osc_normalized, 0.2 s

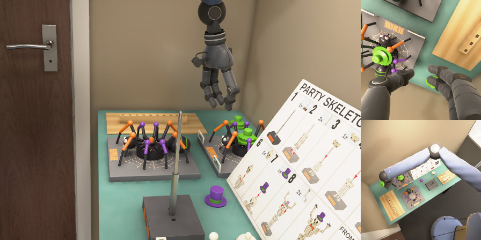R 956 -292 917, 15 -17 -97, 36 93 -11, 30, tips 0 -27 177, 15 25 178, -15 26 178. Base. Camera 20 -826 1276, 75 55 -37, 61 -79 8

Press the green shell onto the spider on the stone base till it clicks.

[0.275, 0.006, -0.026, 0.090, 0.007, -0.210, 0.61, 0.000, 0.000, 0.000, 0.000, 0.000, 0.000, 0.000, 0.000, 0.000, 0.000, 0.000, 0.000]
